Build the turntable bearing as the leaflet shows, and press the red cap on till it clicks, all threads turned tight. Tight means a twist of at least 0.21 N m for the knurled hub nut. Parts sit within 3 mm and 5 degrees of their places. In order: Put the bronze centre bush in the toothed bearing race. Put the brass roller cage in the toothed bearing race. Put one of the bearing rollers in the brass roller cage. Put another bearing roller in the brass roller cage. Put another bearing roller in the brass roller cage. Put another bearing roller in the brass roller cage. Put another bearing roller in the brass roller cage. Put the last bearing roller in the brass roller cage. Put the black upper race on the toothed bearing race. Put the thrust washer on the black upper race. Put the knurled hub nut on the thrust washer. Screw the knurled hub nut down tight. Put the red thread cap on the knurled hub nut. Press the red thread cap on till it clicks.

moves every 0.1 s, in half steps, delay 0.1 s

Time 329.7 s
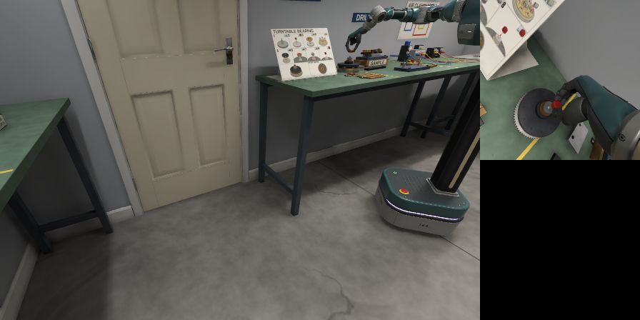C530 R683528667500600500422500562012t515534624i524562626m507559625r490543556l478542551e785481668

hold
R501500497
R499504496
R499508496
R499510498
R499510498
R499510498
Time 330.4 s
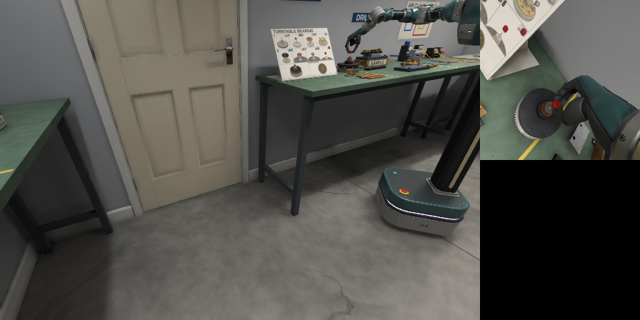C530 R682530667500600500422500562012t515534624i524562626m507559625r490543556l478542551e784482668

R501510497
R501508497
R501506497
R501506497
R501504497
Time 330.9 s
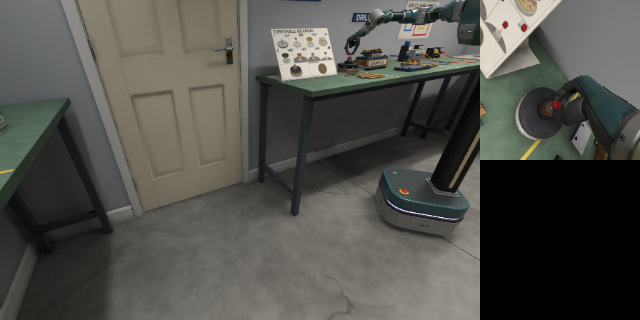C530 R682532667500600499422500562012t515534624i524562626m507559625r490543556l478542551e784482668

R501504497
R501504497
R501504497
R501502497
R501504497
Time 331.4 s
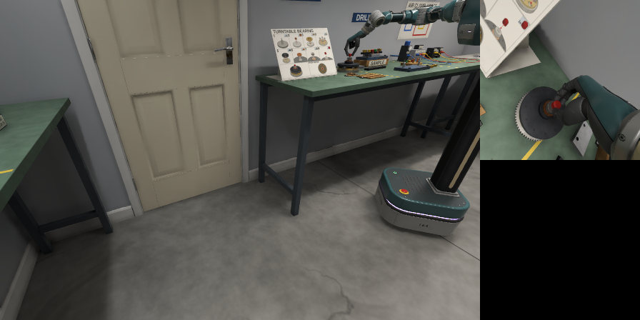C530 R682534667500600500422500562012t515534624i524562626m507559625r490543556l478542551e784483668

hold
R501506497
R500506496i499492497m500499500
R500504496
R500504496
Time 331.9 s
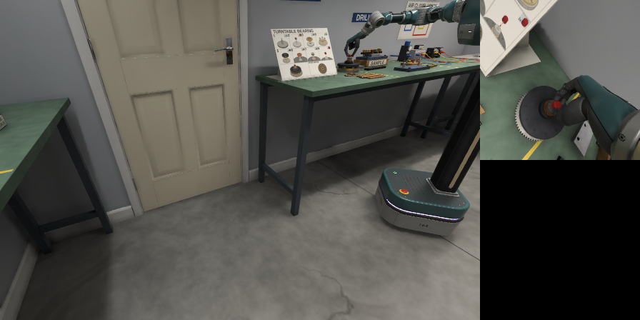C530 R682535667500600500422500562012t515533624i524562625m506559625r490543556l478542551e784483668

R500506496t503512497i499492498m500497499
R500508496t503513496m499496499
R501498497t503514496i498491497
hold
hold
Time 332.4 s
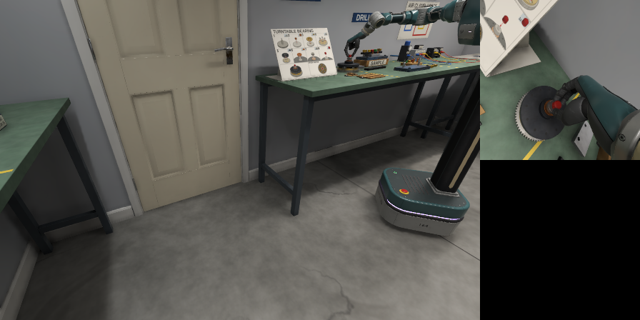C530 R682535667499600500422500562011t514534624i524561625m506559625r490543556l478542551e784483668

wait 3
R500500496t502509497i499494498m500498499
Rt501502500i500499500m500499500
Rt500499500i500501500m500501500
Rt500499500i500501500m500502500
Rt500498500i500502500m500502500
Rt500498500i500503500m500503500
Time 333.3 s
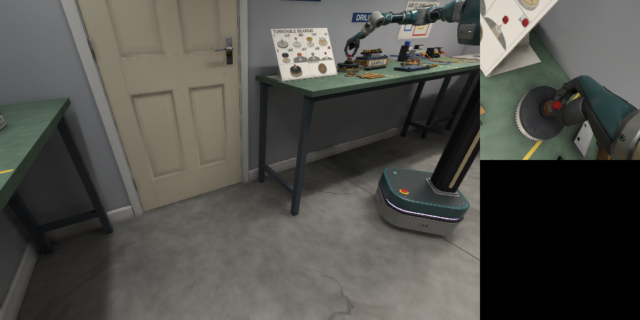C530 R682535667500600500422500562015t514532624i524563625m505560625r490543556l478542551e784483668

Rt500497500m500503500
Ri500501500
Rt501499500m500502500r500499502l500499501
Rr500498506l501498505
R501496497m501501500r500499504l501499504
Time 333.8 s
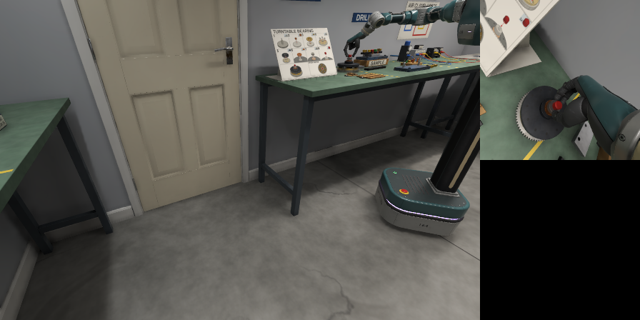C530 R682535667500600499422500562021t514529624i524565625m505564625r490542556l478542551e784483668

R501488497m501501500r501498504l501498504
R500480496502500499500r500499505l501498503
R500478496
R499482496r500501503l500500502
R499488496
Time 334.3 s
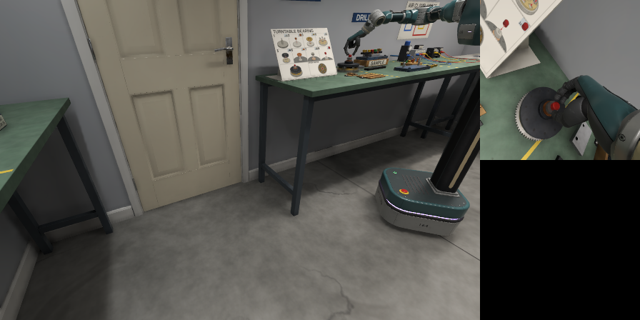C530 R682532667500600500422500562022t515529624i524565625m506565625r490540564l479538557e784482668

Rr500500501l500500501
Rl500500501
Rt500504500i500496500m500496500
Rt500505500i500495500m500495500
Rt500505500i500495500m500495500
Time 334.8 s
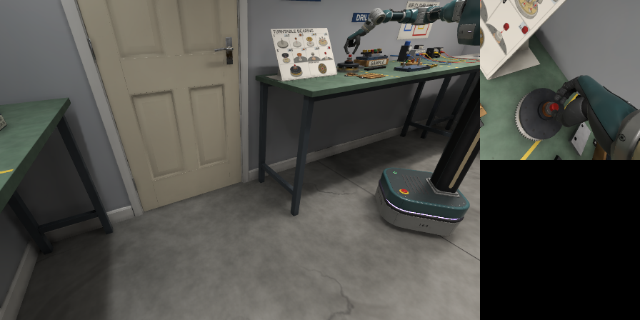C530 R681531667500600500422500562018t515531624i524563625m506563625r490540566l478539559e783482668

Rt500505500i500495500m500495500
Rt500504500i500495500m500495500
Rt500504499i500498499m500498499
Rt500501500i500499500m500499500
Rt500504498i499498499m500498499
Rt501513495i498492498m499493497r500501498l501501498
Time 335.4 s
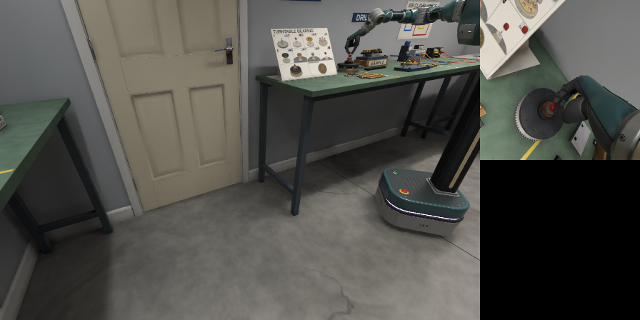C530 R681531667500600500422500562004t515538624i524557625m506557625r490540566l478539559e783482668

Rt503523491i498488496m499489495r500500497l501501497
Rt503521490i498489495m499490495r500500497
Rt500492503i501503501m501504502r500500499l501500500
R501500497t500492503r500500502l500500502
R501504497t499492502m501504502
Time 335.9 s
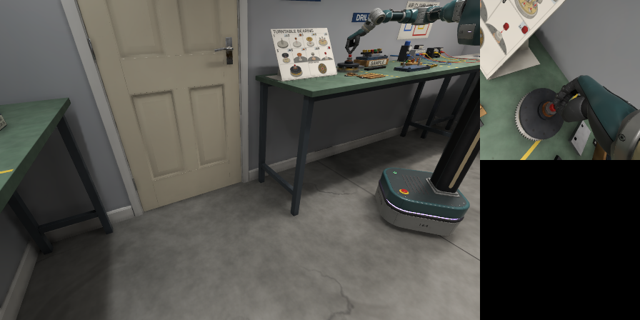C530 R681531667500600500422500562000t515545622i523553624m505552623r490540563l479539557e783482668

R501510497t500497501r500500502l500500502
R501512497
R503516497t500499500r500500501
R503520497t500504499i499498500m500500501
R503524497t501509497i499495498m500498500r500500497l500500498
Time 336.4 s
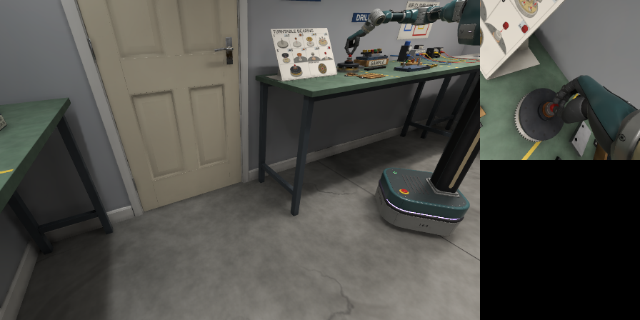C530 R681532667499600501422499562002t515538624i524555625m506554623r490540566l479539559e783483668

Rt502515495i498493497m500495499
Rt501510497i499497499m500498500r500500497l501500497
Rt501505499i500499500m500502502r500500497
Rl500501498
R502522499i500498499r500501498
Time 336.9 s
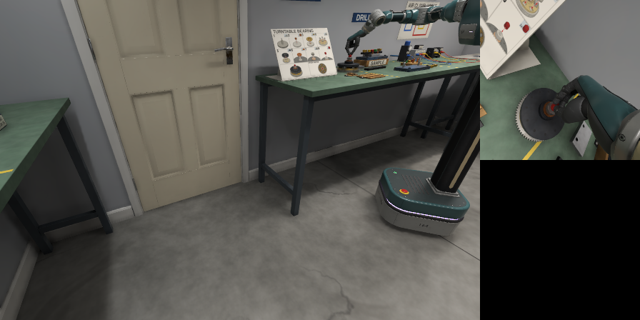C530 R681532667499600501422499562000t514540623i523554625m506550622r490540562l479539556e783483668

R502524499l500501499
R502528499r500501499l500500499
R502530499r500501498l500500499
R502532499l500500499
Rt501505498m500503502l500501498
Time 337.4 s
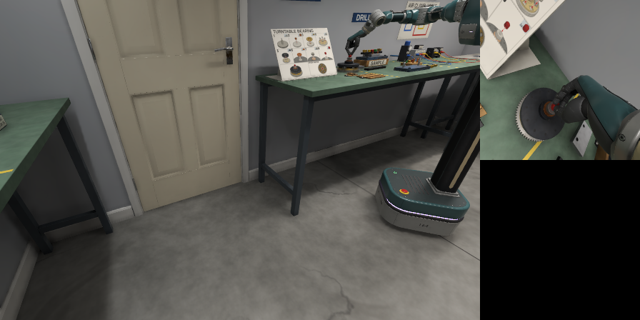C530 R682533666499600501422498562000t514540623i523554625m506550622r490541560l478540554e783483668

Rr499501498
Rt502506498i499498499m500502502l500501498
Rt502504499m500503503l501500499
R501534502r500499501l501499501
R501538502t502506499r500499502l501499502
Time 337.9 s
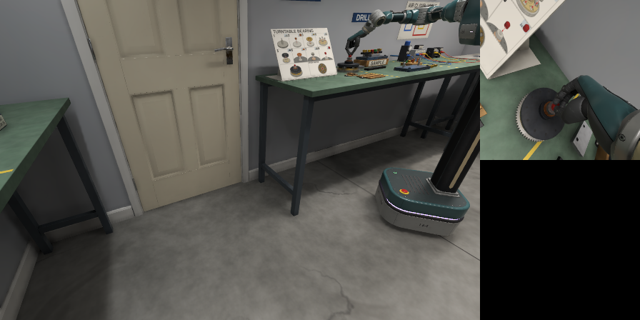C530 R681533666498600501422498562000t514540623i523554624m506550621r490543557l478541552e783483668

R503542501t502505499r500499502l500499502
Ri500499500r500500502l500500502
R501544502r500500502
hold
Rl501500501
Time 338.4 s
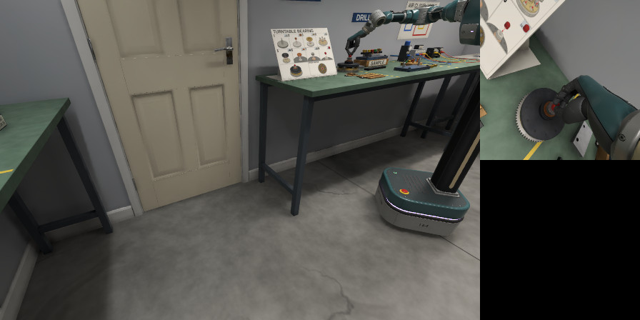C530 R681533666498600501422498562000t514539623i523553624m505549621r490541561l478540555e783483668

hold
R503548501
R503550501
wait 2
R503554501
R503556501
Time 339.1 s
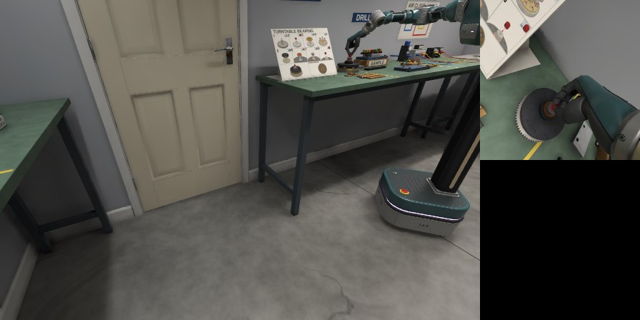C530 R681533666498600501422498562000t514539623i523553624m505549621r490542561l479540555e783483668

hold
hold
R503544501
R503530501
R503516501r500499501
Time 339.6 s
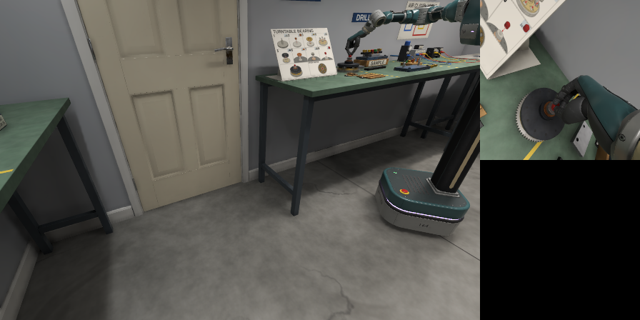C530 R681533666498600501422498562000t514539623i523553624m505549621r490542561l479540555e783483668

R503504501
R502492499
R501486497t501505499i500498499
R501486497t501505499m500501501r500501499l500500499
Rt499495502i500502501m501503502r500500504l501498503
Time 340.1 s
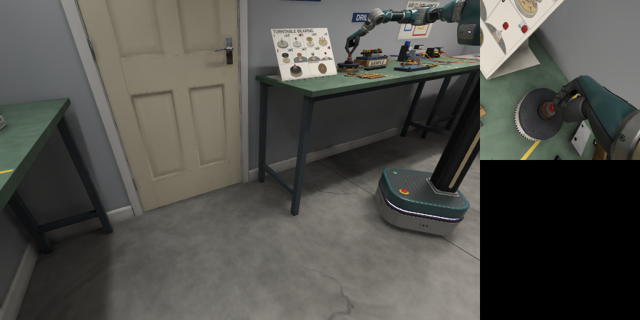C530 R681531667500600500422500562000t516543623i523553624m506553624r490541562l479540556e783483668

Rm501503501
Rr500499503
Rm500501500r500500501l500500501
Rl500501501
R501498497
R498498501
R497502503
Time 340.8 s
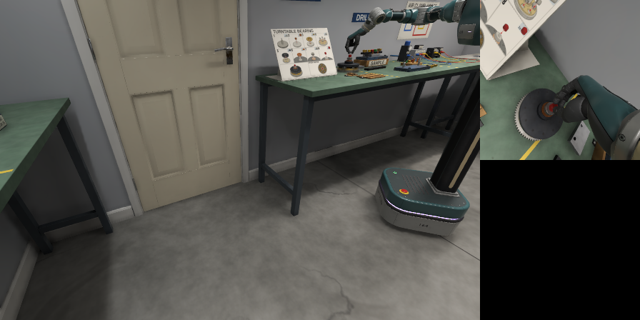C530 R682530667500600500422500562003t515538625i523555625m506556625r490540566l479539559e783483668

R499508503
R502514499
R501516497
R501516497
R501520497t501500500
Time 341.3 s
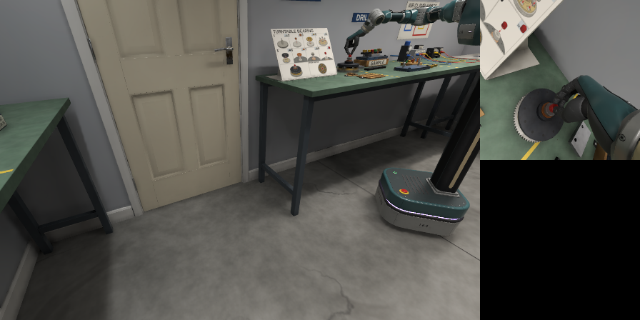C530 R681532668500600500422500562002t514538624i523555625m506556625r490540566l479539559e783483668

R501524497
hold
R502524499
Rm500500501
Rt502501500
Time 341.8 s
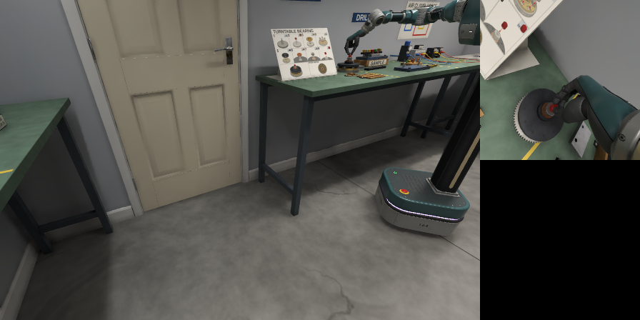C530 R681532668499600501422499562003t514537624i523555625m506556625r490540566l479539559e783483668

R499520498
hold
R499524498t502502500
R499528498i501500500
R499530498
R500532500t503503500
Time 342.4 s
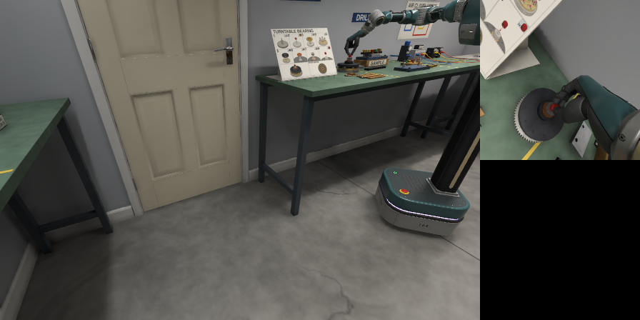C530 R681533667499600500422499562004t514537624i524555625m506556626r490540566l479539559e783483668

hold
hold
R498538501m500499499
R497544499
Rt504503499i499500499
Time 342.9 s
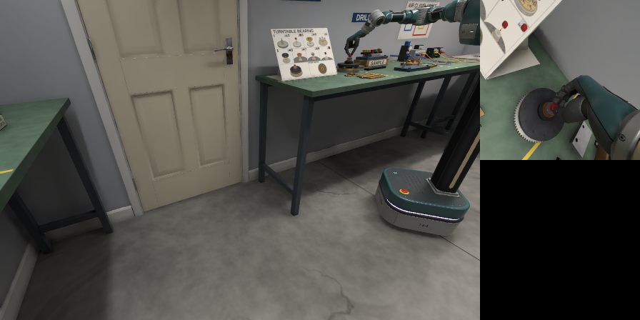C530 R681533667499600501422499562004t514537625i524555626m506556625r490540566l479539559e783483668

R498544501
Rt504503500i499500500
Rm500498500
R500540500t505505500
R500532500
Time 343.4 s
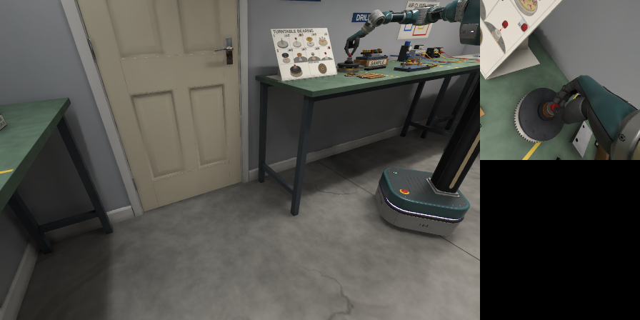C530 R681533667499600500422499562004t514537624i523556625m506556625r490540566l479539559e783484668

R500522500
R499510498
R499498498m500498499
R499490496t505505499i500499500
R499486496
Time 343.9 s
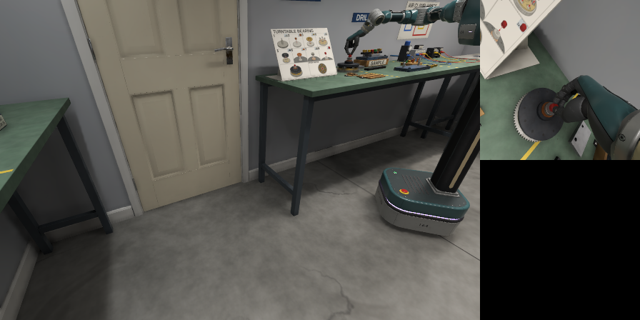C530 R681532668500600500422500562002t516538625i523556625m506555625r490540566l479539559e783483668

R499488496t502504499m500501500
R500492496t499501500
Rt496498501
Rt496497501
hold
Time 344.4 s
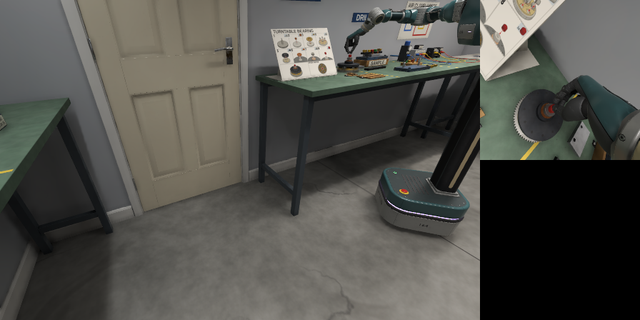C530 R681530668500600500422500562000t517540625i523555626m506556625r490540566l479539559e783483668

Rt499498500
R500498500
R497498503
R495502504
R496508501
R499512498
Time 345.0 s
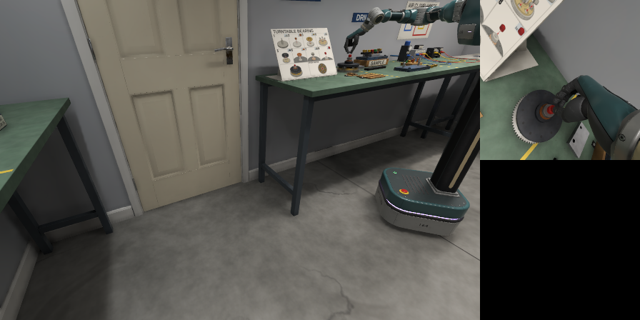C530 R680530669500600500422500562003t515538625i523555626m506556625r490540566l479539559e782483668

R501512497
R501516497
R500522500
R500524500
hold
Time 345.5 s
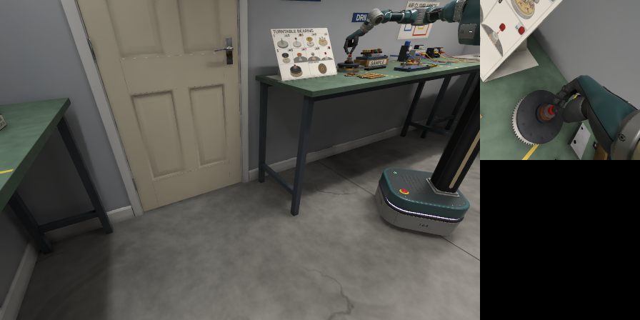C530 R680531669499600500422499562003t515538625i523555626m506556625r490540566l479539559e782483668

Rt500501500
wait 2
R500526500
R498530501
R498534501
R499536503t501502499
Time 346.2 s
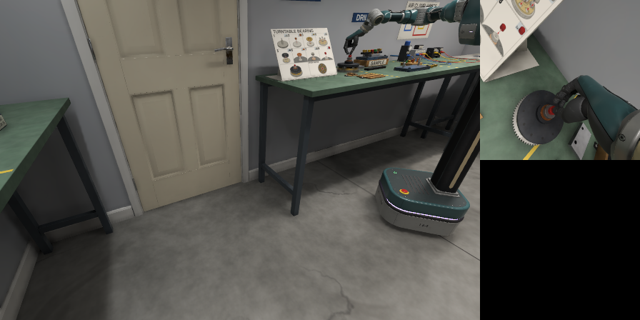C530 R680532668499600500422499562003t514537625i523555626m506556625r490540566l479539559e782484668

R499538503
hold
Rt502503500
hold
R501534502t502504500
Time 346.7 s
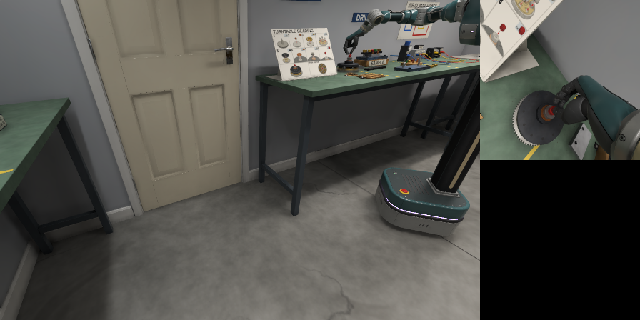C530 R680532669499600500422499562004t514536624i523555626m506556625r490540566l479539559e781484668

R503524501
R502510499
R504498499t501504499
R503488497t501505499
R502486495
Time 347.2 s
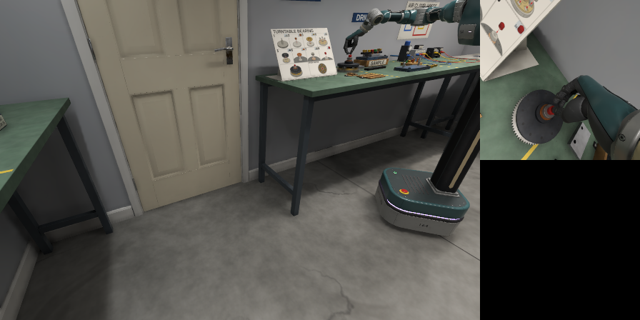C530 R680532669500600500422501562001t516539624i523555626m506556625r490540566l479539559e782484668

Rt499499500
Rt499497501
hold
R503500497t499496500i500503500m500503500
R509504490t500491500i500509500m500508500
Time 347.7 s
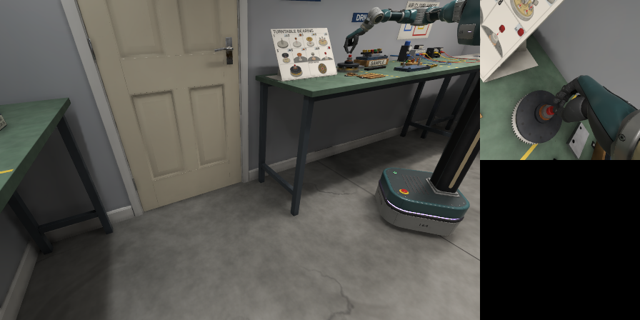C530 R680530669500600500422500562002t515538625i523555625m506556625r490540566l479539559e782483668

R513508484t500490500i500510500m500510500
R512506487
R506504493
R501508497
R499516498
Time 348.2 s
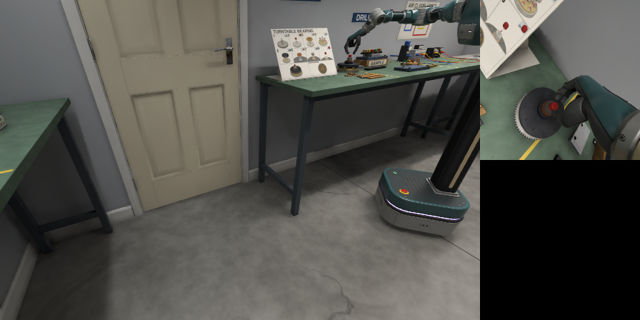C530 R682531667500600500422500562022t515528624i523566625m506566625r490540566l479539559e784483668

R499520498
R499518498
R501510497
R501504497
hold
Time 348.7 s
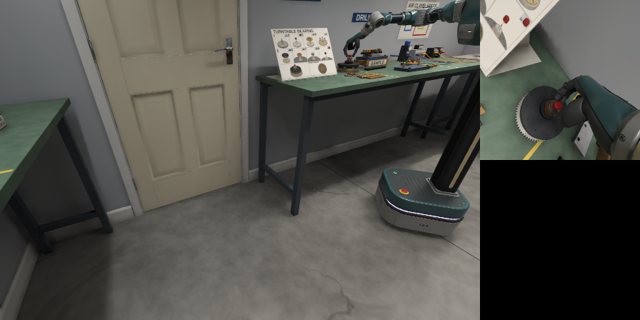C530 R682535667500600500422500562023t515528624i523566625m506566625r490540566l479539559e783484668

Rt500504500i500497500m500498500
Rt500506500i500495500m500496500
Rt500506500i500495500m500496500
Rt500503500i500495500m500495500
Rt500500499i500499499m500495500
Rt500504499i500498499m500499500
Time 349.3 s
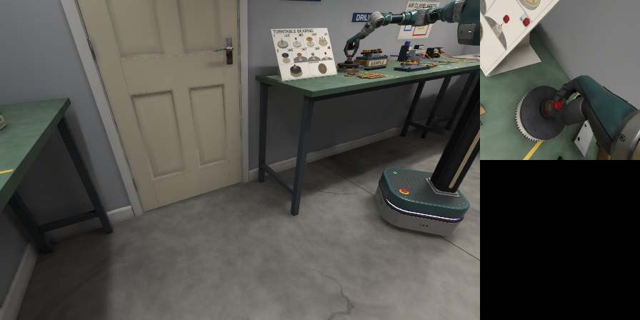C530 R682536667500600500422500562015t515531625i524561625m506561626r490540566l479539559e783484668

Rt500510497i499496498m500498498r500500499l500500499
Rt501512497i499495499r500500497l500500497
Rm500497498l501500497
R502494499r500500497
R502492499i499495498r500500497l501501498
Ri499494498m499496499l500500498
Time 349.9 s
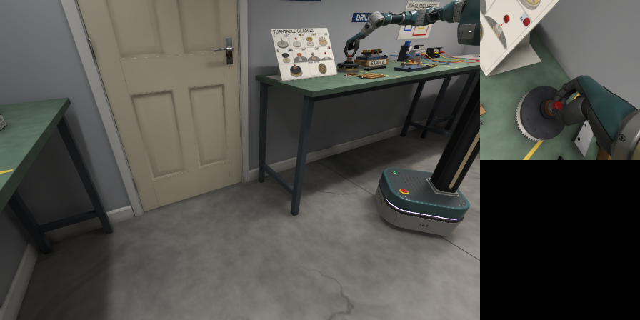C530 R682536667500600500422500562013t515533624i524561626m507562625r490540563l479539557e784484668

Rt501512496m499495498r500500497l500500498
Rt501513496i499493498l500500498
Rt501514496r500501497l500501498
Rl500501498
Rr500501498l500501498
